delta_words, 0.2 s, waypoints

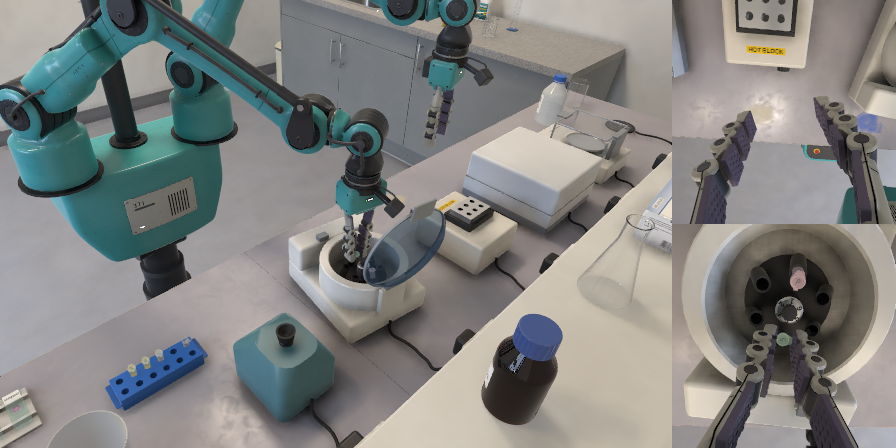R 63 614 723, 0 100 -1, -85 -1 -53, 14. L 234 455 936, 0 100 0, -50 0 -87, 61. Camera 727, 2 61 80, 100 -4 0

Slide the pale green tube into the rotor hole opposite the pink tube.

R down 2 tipaway 0 open 13 L right 0
